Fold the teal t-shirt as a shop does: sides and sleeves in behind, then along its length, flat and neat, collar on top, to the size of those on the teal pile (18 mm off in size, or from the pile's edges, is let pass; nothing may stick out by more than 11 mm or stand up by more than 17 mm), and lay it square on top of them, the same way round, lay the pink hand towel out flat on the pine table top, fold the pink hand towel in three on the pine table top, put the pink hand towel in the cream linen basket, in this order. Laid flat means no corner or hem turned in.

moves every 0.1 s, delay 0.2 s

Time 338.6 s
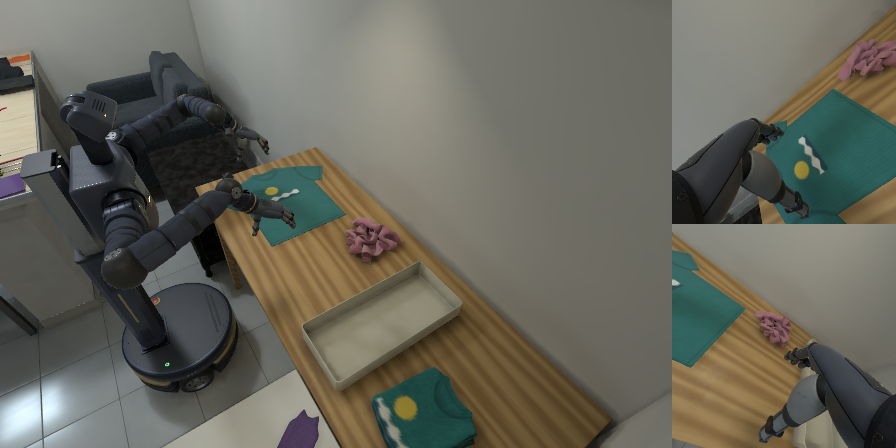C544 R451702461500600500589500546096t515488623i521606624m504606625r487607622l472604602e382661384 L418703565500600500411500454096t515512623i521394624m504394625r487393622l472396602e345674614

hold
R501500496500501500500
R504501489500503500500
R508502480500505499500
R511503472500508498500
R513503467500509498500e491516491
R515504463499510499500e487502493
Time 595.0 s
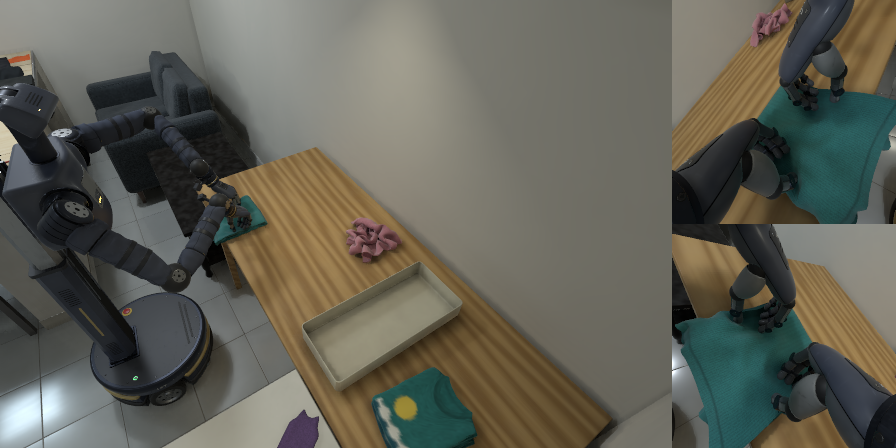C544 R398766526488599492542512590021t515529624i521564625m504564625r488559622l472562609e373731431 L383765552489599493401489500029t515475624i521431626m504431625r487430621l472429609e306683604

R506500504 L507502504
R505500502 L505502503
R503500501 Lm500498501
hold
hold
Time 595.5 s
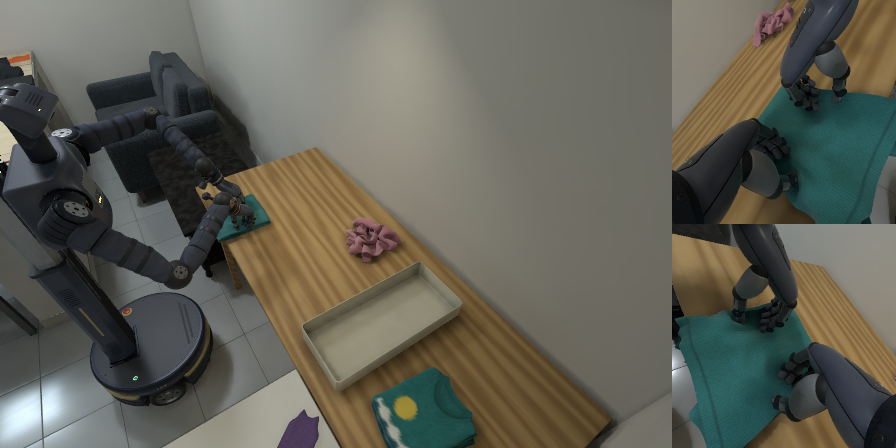C544 R401766528489599492542512590021t515529624i521564625m504564625r488559622l472562609e374730434 L387765555489599493401489500029t515475624i521431626m504432625r487430621l472429609e308683603

R500495500 L499495501t500497500i500503500m500502501r500502500l500503500e501494500
R500488500 L499488501t500489500i500512500m500511500r500511500l500511500
R500482500501499500500 L499483500t501491499i500506499m500503499r500508500l500507500
R500480499502496499500t500496500i500504500m500505500r500509500l500509500 L498481498501500499500t502477492i500513495m501508496r500508500l500507500
R501480497505493496500 L492481493502500497500t500498500i500504500m500505500r500503500l500502500
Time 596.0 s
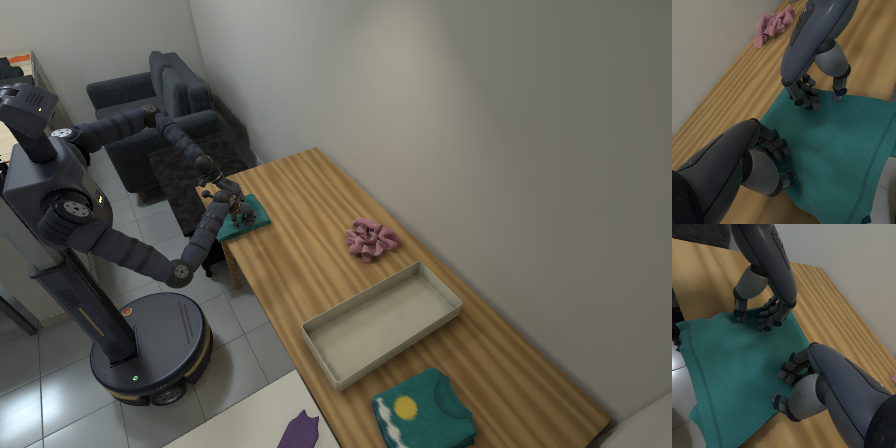C544 R401762528489599493542512590021t515529624i521564625m504564625r488559622l472562609e375729434 L387762555489599493401489499017t515469625i521438626m504437626r487436622l472435609e308681603

R502482495508490495500r500508500l500508500 L484482488502500496500t499502502i500501502m500504501r500503500l500503500
R503484494508489495500 L477485482503500496500t499507503i500499502m500502501
R504486494508489495500 L473488478503500496500t501494498i500505498m500503499e494496504
R505490494509488495500e500498491 L473491478503500496500t500499500i500501500m500501500e496498502
R506492495509488495500e500496483 L475494479502500496500t500501501i500499500e499502501
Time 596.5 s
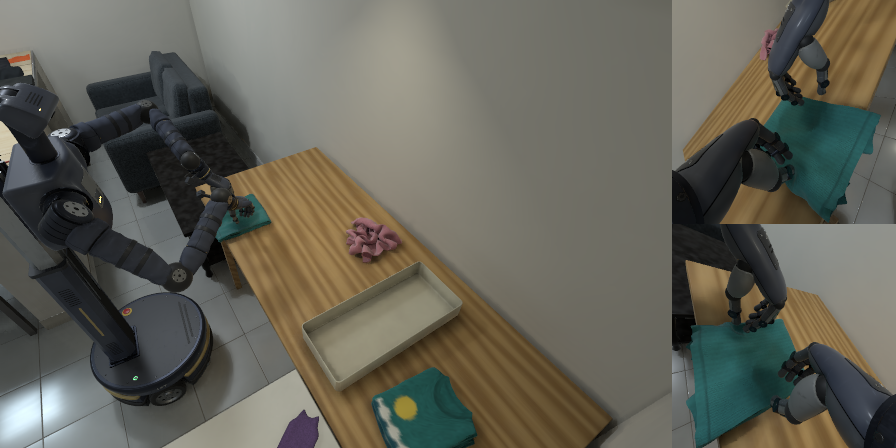C544 R403752526497600503527498596029t515525624i521568625m504569625r488569622l472571609e377727429 L379753549495600497400495499006t515464624i521443626m504442625r487442622l472440609e304677606

R506495496508488497500 L479497480501500498500
R506496498508487499500 L483500483501500501500
R507497500508487501500 L486501484
R509498501507487501500 L487502484500500503500
R510498502508487501500 L488503484
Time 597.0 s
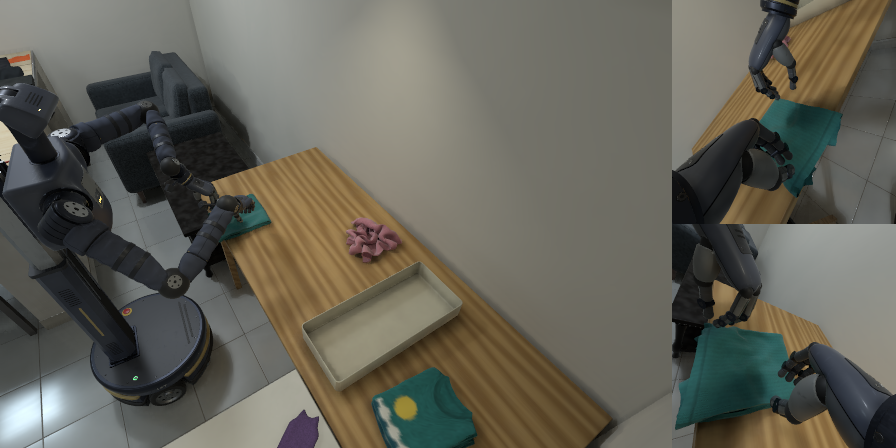C544 R406748525500598519503481598029t515525624i521568625m504569625r488569622l472572609e377725422 L367750538499600500400499499005t515463625i521443625m504443625r487442622l472440609e304678606

R511497502508487501500 L489504484500500502500
R512498503507487501500 L489506483500500503500e512504491
R513499505507487501500 L491507484500500503500e513502490
R513500505507488501500 L493508486500500502500
R512499505506489501500 L494509487500500502500
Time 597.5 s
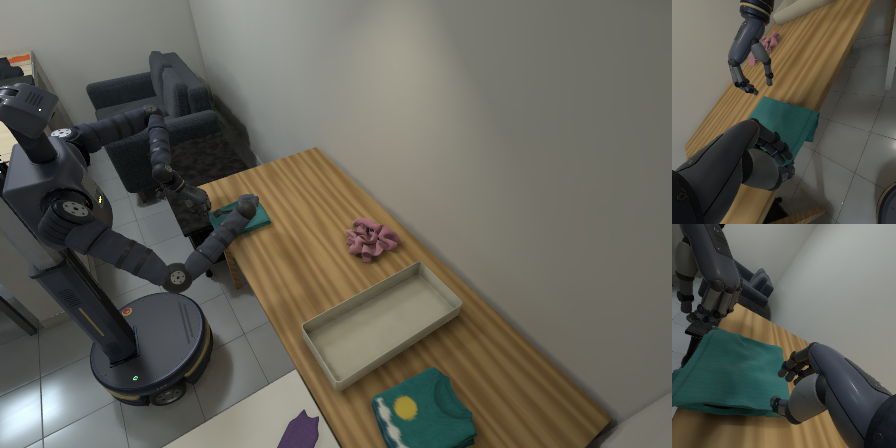C544 R412747527491594532479467592029t515525624i521568625m504569625r488569622l472572609e378724426 L361753529494600500400494499005t515463625i521443625m504443625r487442622l472440609e309680602

R509500504505492500500 L496508490
R506500503504495500500 L498506494500500501500
R503500501502497500500 L498503496
hold
hold
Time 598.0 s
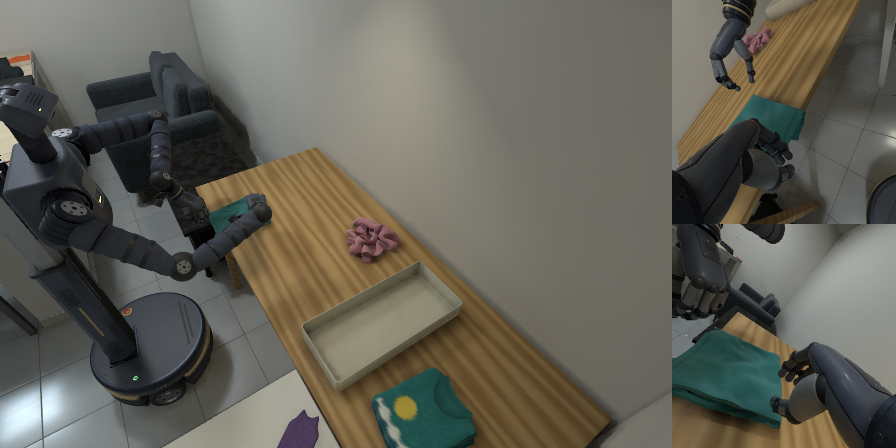C544 R416747529484591539465458584029t515525624i521568625m504569625r488569622l472572609e381722436 L358757523492600500400492499005t515463625i521443625m504443625r487442622l472440609e314684598

hold
Rt504502501i501505501m500500501
Rt528515498i502523500m500511503r500505501l500501500
Rt547534485i503549492m499543502r498527502l497509500
Rt546552468i504558480m500562492r497546496l493525495
Rt520559457i504546477m500567475r496558483l490540485
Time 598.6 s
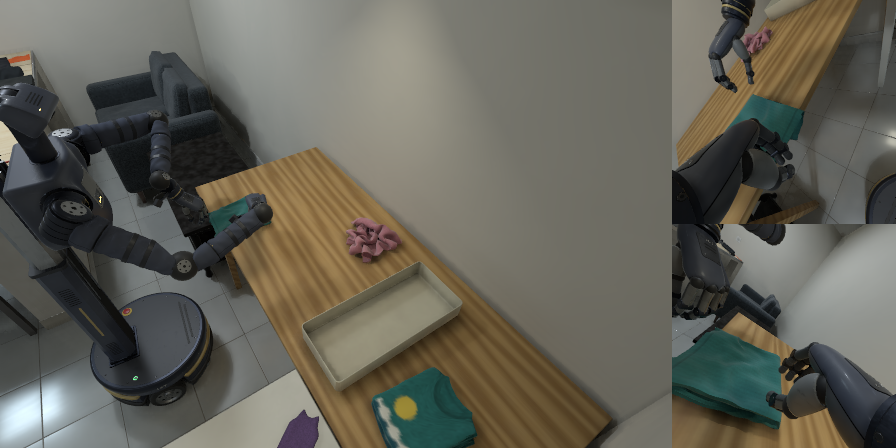C544 R417747529484591539465458584033t532532624i522583626m504576627r487572623l472572609e381722437 L358757523492600500400492499005t515463625i521443625m504443625r487442622l472440609e314684598

Rt496548462i503527479r497547476l492536481
Rt486528478i501512488m501519485r498527481l496522485
Rt492509493i500506494m501506493r499511489l499509492
Rt494503500r500505495l499506493
R499502502 L500500499500500499500t500508500i500492500m500491500r500492500l500492500
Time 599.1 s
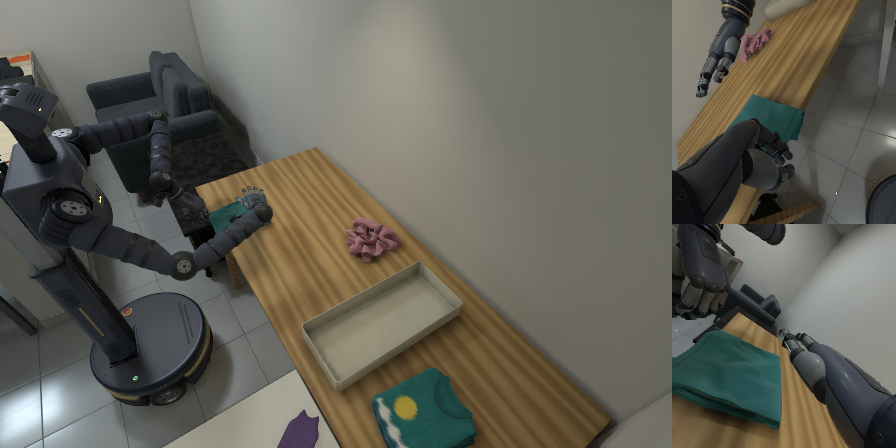C544 R417747529484591539465458584030t560602575i527642598m504651605r483641601l461618591e381722437 L358757523492600500400492499005t515463625i521443625m504443625r487442622l472440609e314684598

R496506504500499500500t497501501i500500499r500501499l499503497 L501501498500499497500t500516500i500483500m500487499r500484500l500484500
R493512507500497500500t498501499i501501498 L500502498501497496500t500515500m500486500
R490516510500496500500t499501499 L500502497501496494500m500490500
R488519513500496500500i500501498 L501503496501496492500
R488522513500496500500 L501504496501495491500
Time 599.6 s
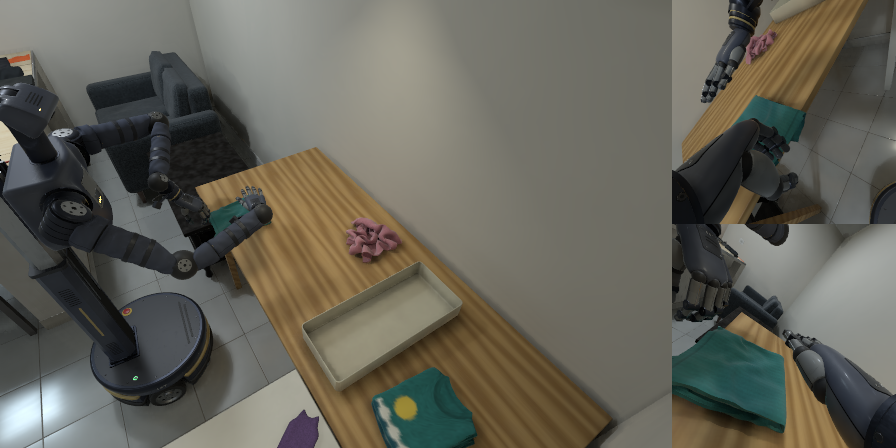C544 R414751531483591539463458582029t555604575i527642599m505653602r483645598l460623585e380723438 L359757523497600501400497496034t515478625i521428625m504430625r487428622l472425609e315685597

R488522513500495500500i500502497 L501504496501494491500
R489521512500495500500t501500500i500502497 L501504496501494490500
R491520511501495500500 L501504497501495490500
R492519509501495500500t501500500 L501504498501495490500e504512492
R493518508500496500500t499500500 L501505499501494490500
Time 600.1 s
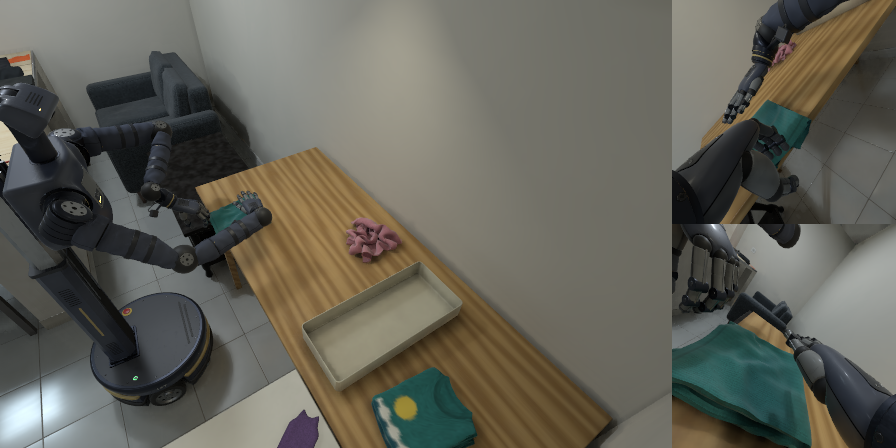C544 R408763538479590537456457579029t556604574i526641600m505653602r483645598l460623585e377725447 L360759521514599503402514486039t515480625i521426625m504426625r487426622l472424609e316693594

R494517507500497500500 L501505500502493490500
R495515505 L502505501503492489500
R495514505 L504505502504492488500
R496515504 L506506503504492488500
R497514503 L508506504504492488500
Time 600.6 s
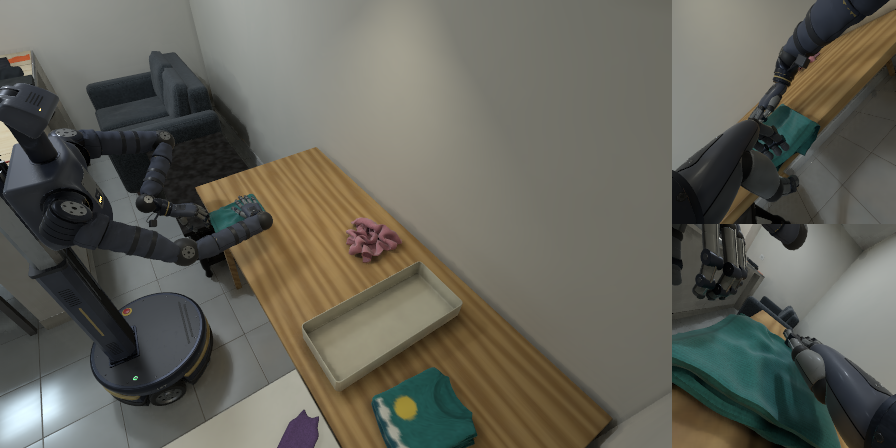C544 R404772542477590537451456576028t556604574i526641600m505653602r483645598l460623585e375726455 L362762521533594510410534474039t515480625i521426625m504426625r487426622l472424609e318702588

R499513502 L510505506503494491500e496517492
R499513501 L513504508502496495500e493511500
R499511500 L513503509
R500508500 L512502508500500499500
R501505500 L509501505
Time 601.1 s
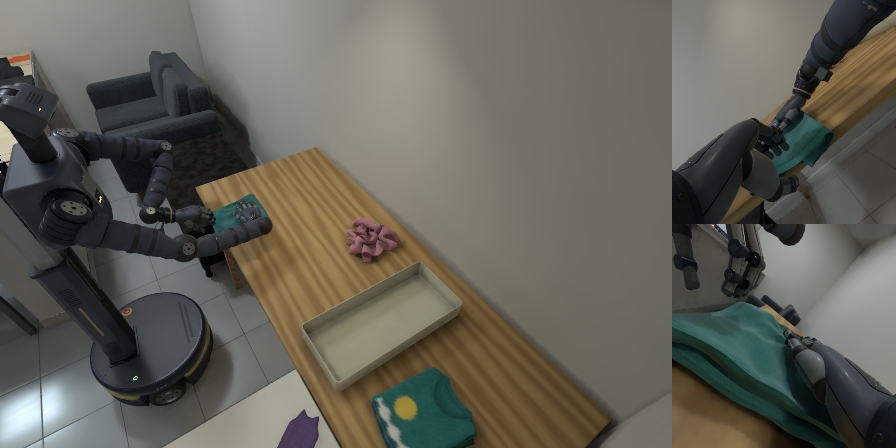C544 R403780544477590537451456576029t556604574i526641600m505653602r483645598l460623585e374726459 L368764525546587519420550467039t515480625i521426625m504426625r487426622l472424609e317711583

R500502500
Ri501503496 L500500501
hold
Ri501504495 L500500500
Ri501504494 L500501500
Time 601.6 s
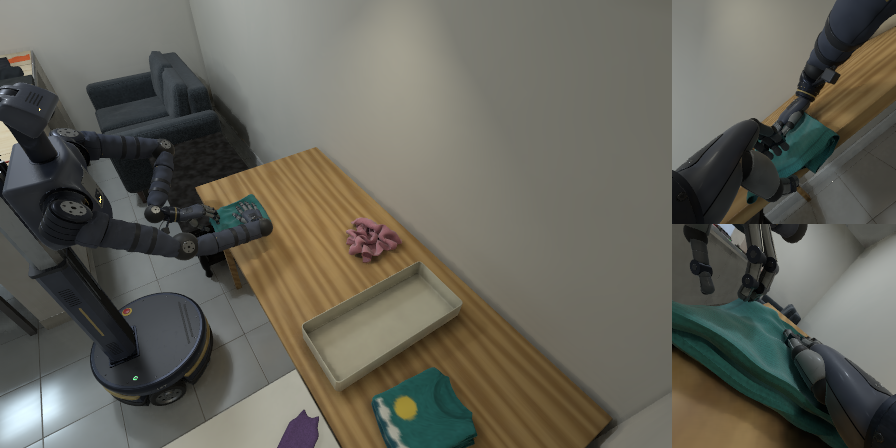C544 R403781544477590537451456576029t556604574i526641600m505653602r483645598l460623585e373725461 L371764527546587519420550467039t515480625i521426625m504426625r487426622l472424609e317710585

Ri501504494 L501503500
Ri500502498 L502505500
L502506501
Ri500502498 L503506502
L504504503
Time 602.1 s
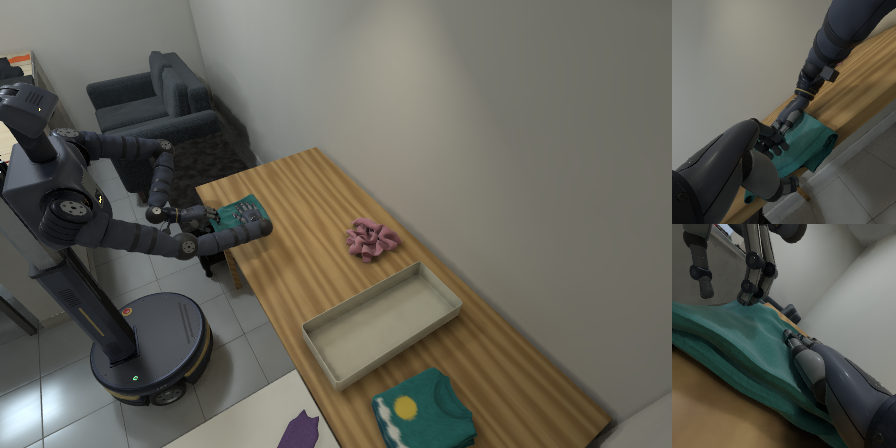C544 R403782543477590537451456576030t556604574i527644597m505653602r483645598l460623585e373725461 L372766527546587519420550467039t515480625i521426625m504426625r487426622l472424609e316710585

L505502503
L506500503
L507498504
L507497505e503493502
L507496505
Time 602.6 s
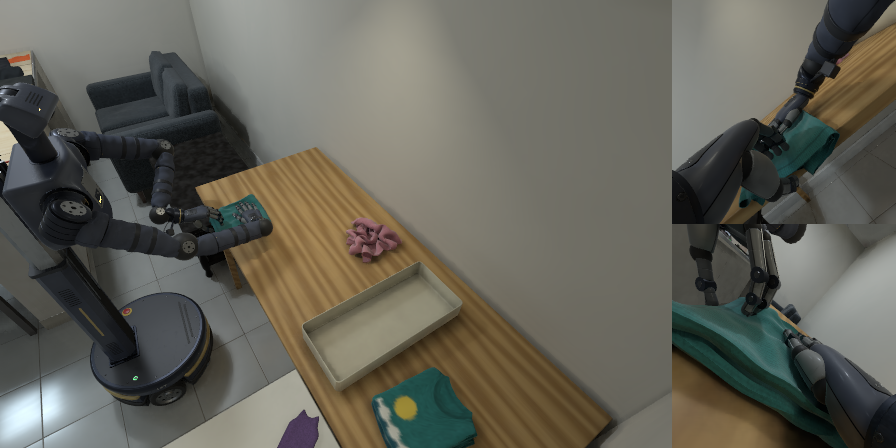C544 R403782543477590537451456576030t556604574i527644596m505653602r483645598l460623585e373725461 L374768528546587519420550467039t515480625i521426625m504426625r487426622l472424609e316711585

L507496504
L506496504
L506496504
L506497504
L506498504
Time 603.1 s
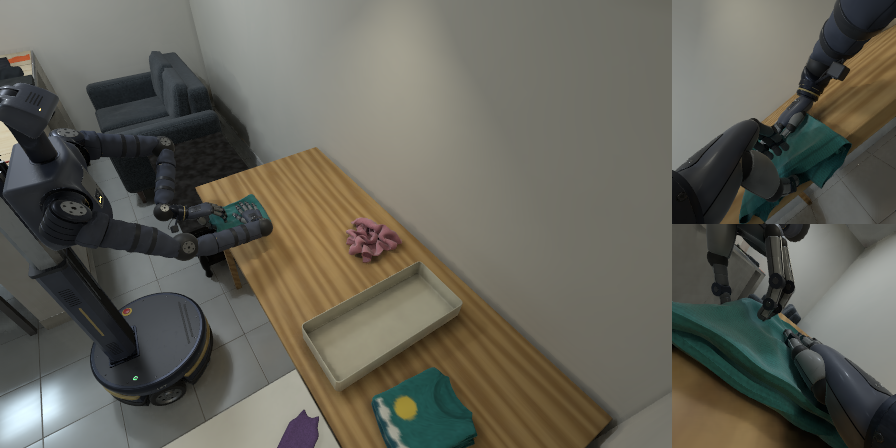C544 R403782543477590537451456576030t556604574i527644596m505653602r483645598l460623585e373726460 L378765531546587519420550467039t515480625i521426625m504426625r487426622l472424609e317708586

L506498504
L506499504
L505500503
L504500503
L503499502
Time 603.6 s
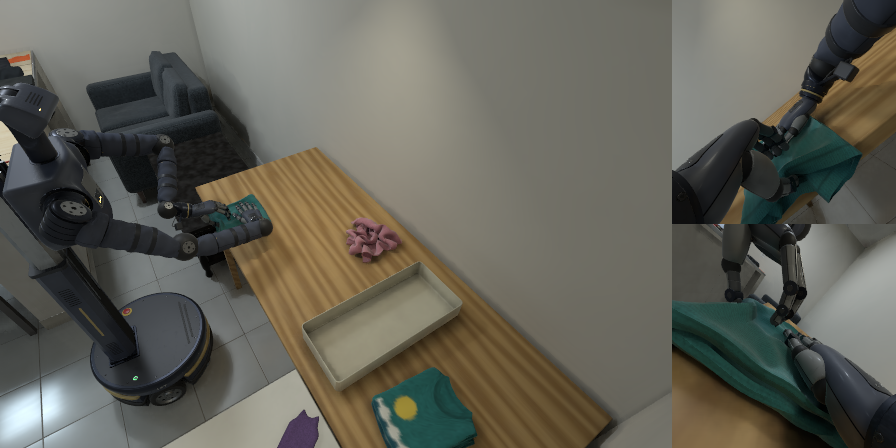C544 R403782543477590537451456576030t556604574i527644596m505653602r483645598l460623585e373726460 L381765533546587519420550467039t515480625i521426625m504426625r487426622l472424609e316706588

hold
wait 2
L499501500
L500502500
L500503500
hold
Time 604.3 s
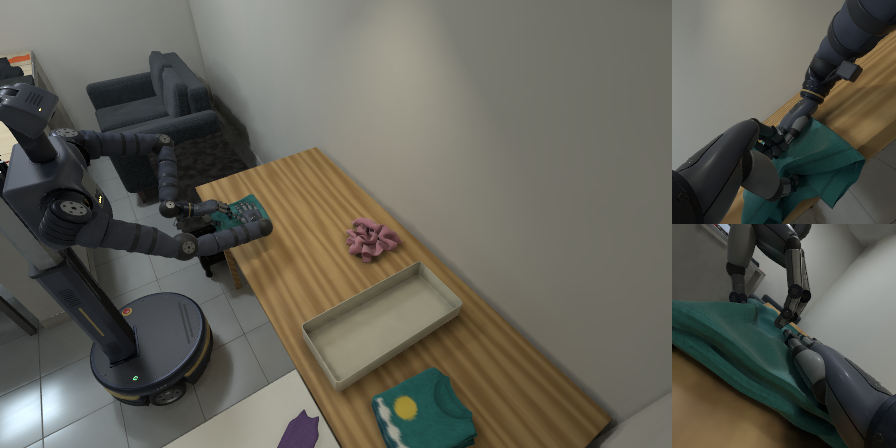C544 R403782543477590537451456576030t556604574i527644596m505653602r483645598l460623585e373726460 L382765534546587519420550467039t515480625i521426625m504426625r487426622l472424609e316706588

hold
L500501500
L500502500
hold
Lt501502500
hold
Lt501503500
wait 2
Lt501504500
Re507495497 Lt501504501
hold
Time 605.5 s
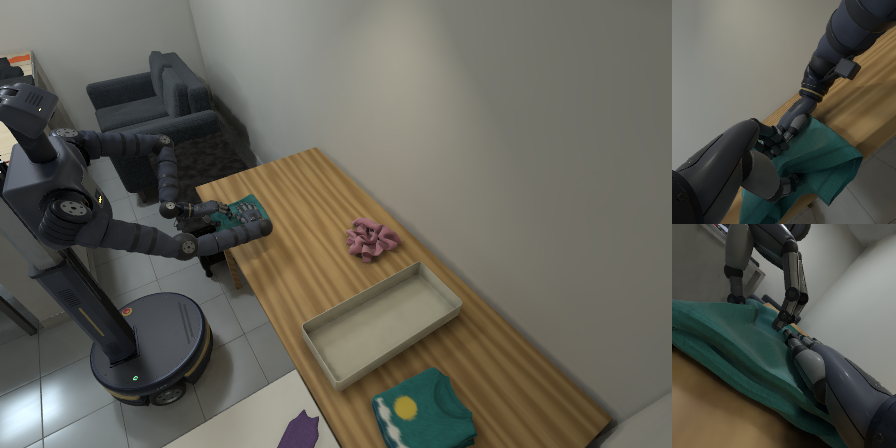C544 R403782543477590537451456576030t556604574i527644596m505653602r483645598l460623585e373726460 L382766534546587519420550467038t515479624i521426625m504426625r487426622l472424609e316707588

Re508492496
Re509492496 L500502500
Re508493497
Re507493498
Re507492498 Lt501505500
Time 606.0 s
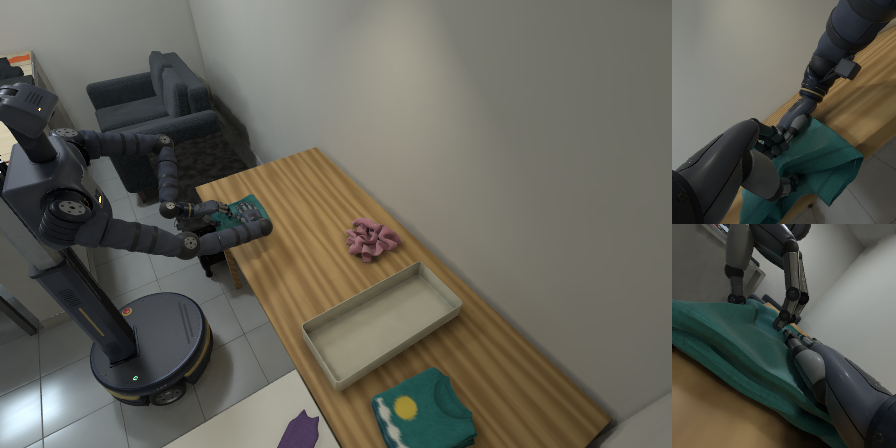C544 R403782543477590537451457576030t556604574i527644596m505653602r483645598l460623585e378722458 L382765534546587519420550467038t515479624i521426625m504426625r487426622l472424609e316707588

R502500500
R503501501
R504501502 Lt501505501
R505501503499501500500
R506501504499502500500 Lt501506501
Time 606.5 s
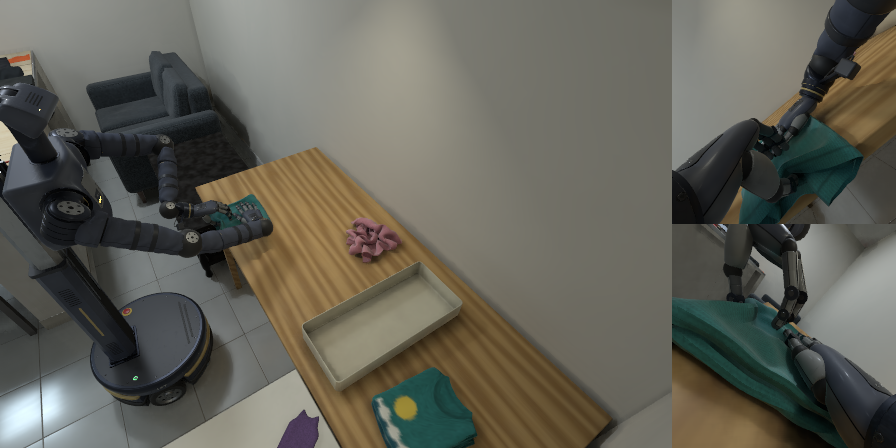C544 R404782544477590537451456576030t556604574i527644596m505653602r483645598l460623585e379719459 L382765534546587519420550467038t515479624i521426625m504426625r487426622l472424609e316707588

R507501504
R507501504500501500500
R506501504 Lt502506501
R504501502500501500500
hold
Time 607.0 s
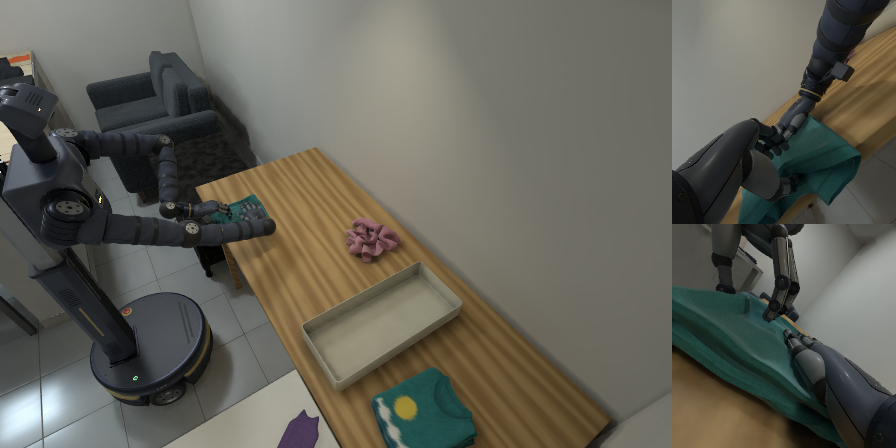C544 R407782546477590537453457577030t556604574i527644596m505653601r483645597l460623585e377716468 L382765534546587519420550467038t515479624i521426625m504426625r487426622l472424609e316707588

Rr499500500
Lt501507501
L500501500
R501500501
L500502499
